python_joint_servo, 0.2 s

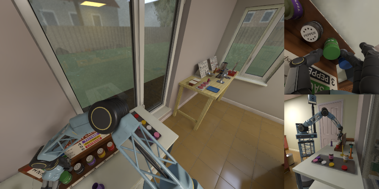R joints -59 54 37 88 -39 43 -74, 143 776 120, -4 12 -99, -100 -7 3, 50, tips 0 -38 176, 30 94 176, 0 35 178, -30 94 177. Torso joints 707. Base. Camera 27 218 930, 81 14 -57, 17 -99 0
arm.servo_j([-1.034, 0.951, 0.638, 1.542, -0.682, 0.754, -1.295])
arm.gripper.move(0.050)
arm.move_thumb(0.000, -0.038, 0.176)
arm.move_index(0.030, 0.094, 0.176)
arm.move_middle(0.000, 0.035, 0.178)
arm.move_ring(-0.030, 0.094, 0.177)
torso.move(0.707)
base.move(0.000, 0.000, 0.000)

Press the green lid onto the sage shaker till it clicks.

arm.servo_j([-1.035, 0.955, 0.636, 1.542, -0.683, 0.753, -1.294])
arm.gripper.move(0.036)
arm.move_thumb(0.000, -0.033, 0.175)
arm.move_middle(0.000, 0.027, 0.176)
